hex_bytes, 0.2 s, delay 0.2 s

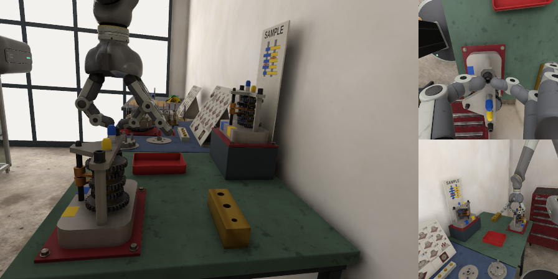R -196 126 540, 2 100 0, 99 -2 10, 7, tips 0 -17 158, 30 108 170, 0 14 160, -30 115 165. Base. Camera 300, 2 25 97, 100 -8 0

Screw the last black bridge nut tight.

7FB8018018087F1CCAF618007B38278008008008008808408008457CE800800800
